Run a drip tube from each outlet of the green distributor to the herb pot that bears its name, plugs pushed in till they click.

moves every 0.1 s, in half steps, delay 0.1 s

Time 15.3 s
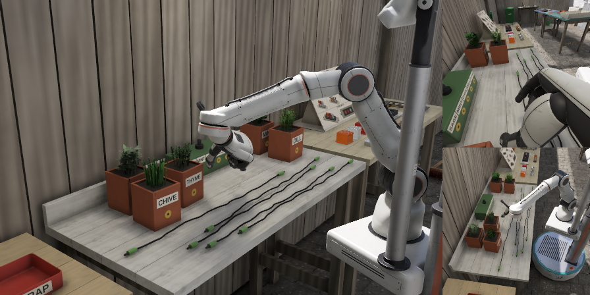C519 R507649640470580553590505544048t521518676i522613677m509562605r486557594l470555585e597570592

R545520543495532499500t500508486i502490485
R545522543495532499500t500503493i501497493
R545522543495532499500t501505490i500497498
R546520545495532499500t502505492
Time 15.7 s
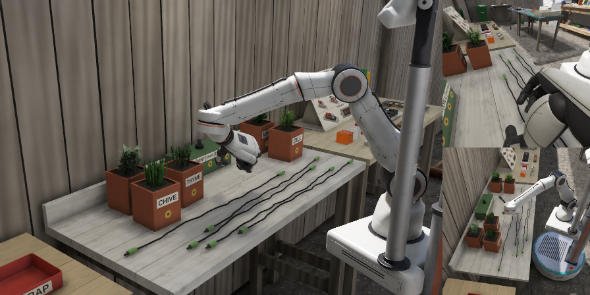C519 R518655650485582555598505518031t522529662i523600657m509562605r486557594l470555585e593572598

R545520543495530499500
R545522543495532499500t501502499i500499500
R546522545495532499500t500502500
R546520545495532499500t500506499i501493498m500500498r500500498l501500498
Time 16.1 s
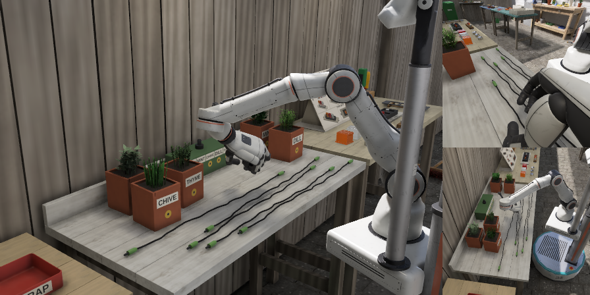C519 R527660659497584554600505497025t524533654i524598656m509562605r486557594l470555585e592574603

R547520547496532500500t500501500i500499500m500500501r501500500l501500500
R546520545496532500500i500502500m500500501r500500501
R547520544495532499500
R546522545495530499500
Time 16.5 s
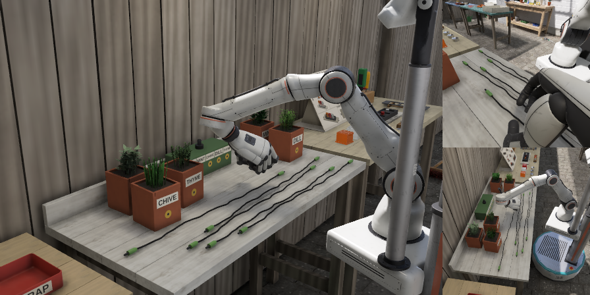C519 R537664669510586549596505472022t524536654i524596656m509562605r486557594l470555585e590576611

R546520545496532500500
R546522545495532499500
R546520545495530499500
R546520545496530500500
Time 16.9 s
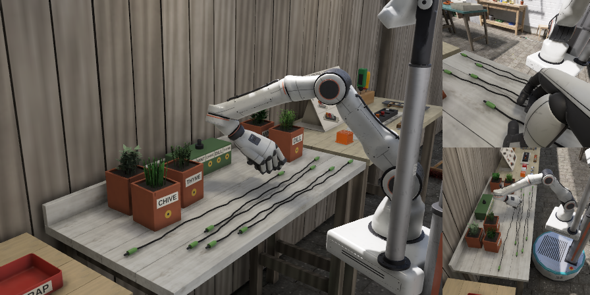C519 R547670678522588542587502450023t524535655i524598656m509562606r486557594l470555585e590580620

R535514535497524499500
R516506516
hold
hold
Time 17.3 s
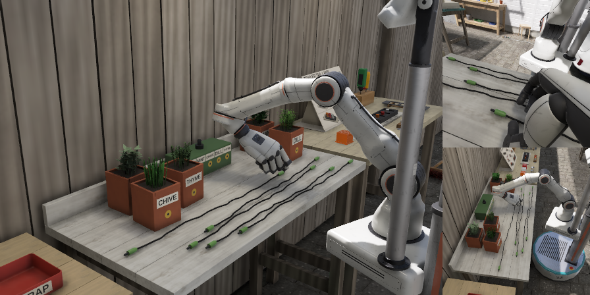C519 R554673685529589535577500436023t524535655i524598656m509562606r486557594l470555585e590583628

R504498500501500502500
hold
R507502503t501504500i500497501
R519516516497502499500t501506500i500496501
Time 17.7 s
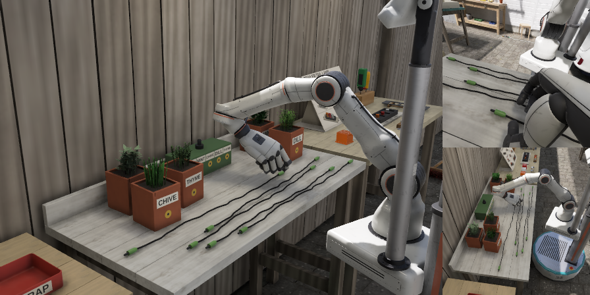C519 R555673685528589535577501436023t524535655i524598656m509562606r486557594l470555585e590583627

R534528529495502496500i500495500
R537534531497502495500i500495500
R529532522498502497500
R516528511t499497500i500499500
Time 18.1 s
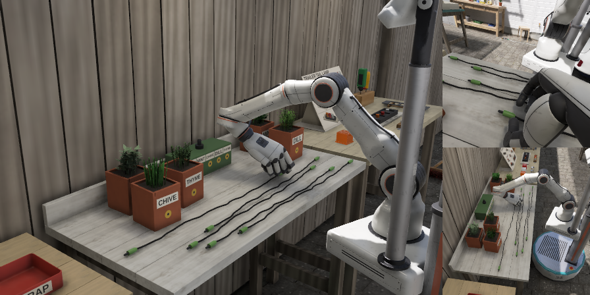C519 R560679690531589533576497435015t525541655i524593657m509562605r486557594l470555585e590585631

R507522503t500504498i501493497m500500498r500500498l500500498
Rt500501500i500499499m500501500r500500499l500500499
Rt500504500i501496499m500500499
Rt499500502i499502501m500500502r500500501l500500501
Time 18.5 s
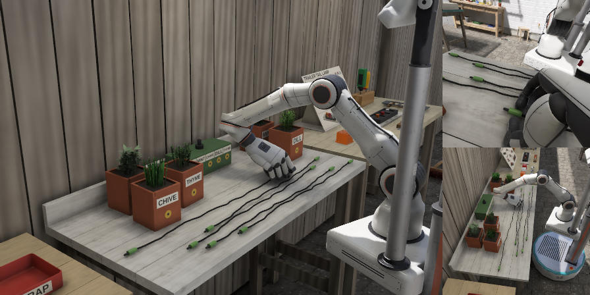C519 R562683691532589533576497435012t525542653i525589656m509562604r486557593l470555584e589586633

Rm500500501
Rt499501501i500498501
Rt499504500i500495500
Rt499505500
Ri500495500
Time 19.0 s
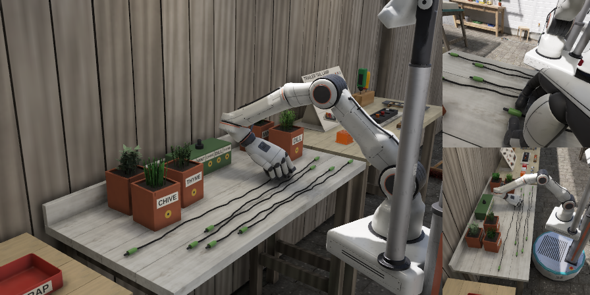C519 R562683691531589533576497435010t525544654i525588657m509562605r486557594l469555585e590586633

Ri500495500
Rt499502501i501495500
Rt499503501i501494500
Rt499503501i501495500
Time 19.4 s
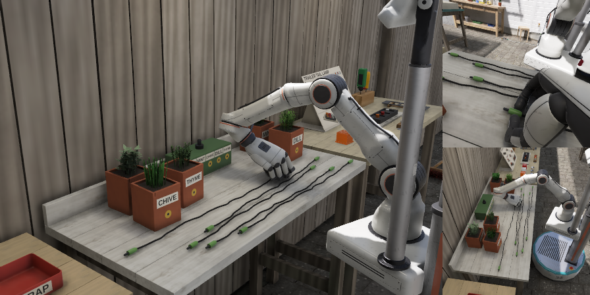C519 R562683691531589533576497435003t525548654i525583657m509562605r486557594l469555585e590586633

Rt499504500i500494500
Rt499501499i500498498
Rt500505497i501495496m500500497r500501497l501501497
Rt500508496i501492495m500500495r500500496l501501496
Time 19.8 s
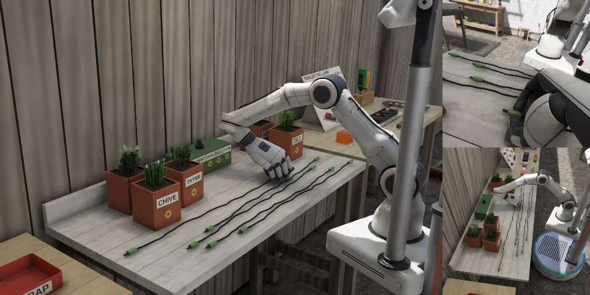C519 R562683691531589533576497435000t525549655i526579658m509562605r486557594l469555585e590586633

Ri501492496r500500496
Rt500509497m500500495r500500496l501501496
Rm500500496r500500496
Ri501492497m500500496r500501496l501501497
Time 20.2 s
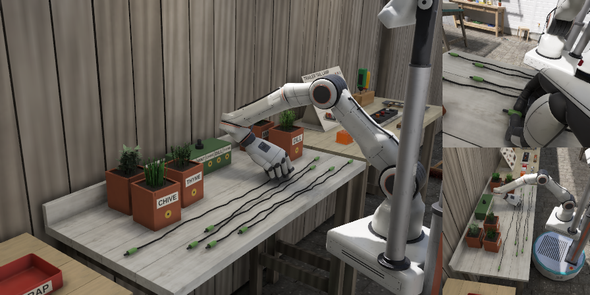C519 R562683691532589533576497435000t525549654i526577656m509562599r486557589l470557580e590586633

Rm500500496r500501496l500501497
Rm500500496r500501496l500501497
Rm500500496r499501496l500501497
Rm500501496l500501497
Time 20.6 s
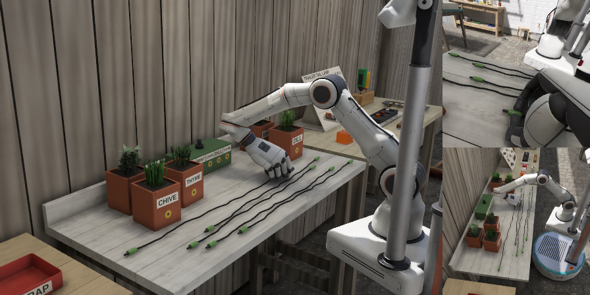C519 R562683691532589533576497435000t525550654i526577657m509562594r486558583l470558576e590586633

Rr499502498
Rm500502498r500502498
hold
R502498499
R502488499
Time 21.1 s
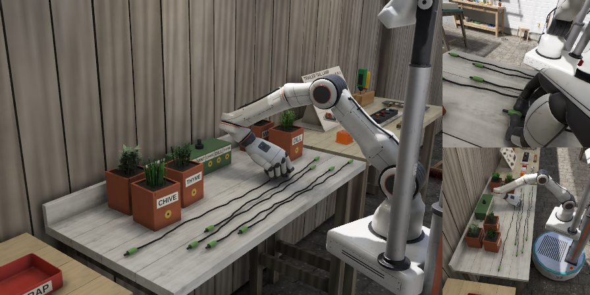C519 R562683691532589533576497435000t525550654i526577657m509564589r486560580l469559573e589586633

R502472499
R499450498500496500500t501506498i501494497r499501499l500500499
R491442496500488500500t501504498i501497498
R476450496501478502500t501505498i501496498
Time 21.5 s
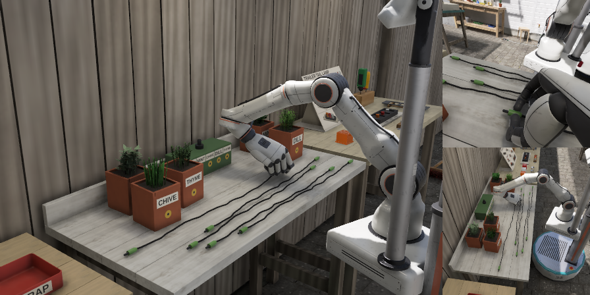C519 R561678691531589533577497436000t525550655i526578657m509564589r486560580l469559572e591585632

R466468494501468502500t501506497i501495497
R461480493500462500500t501507497i501493496
R463484492500462500500t500504498i500496498
R461486493501462502500t500505498
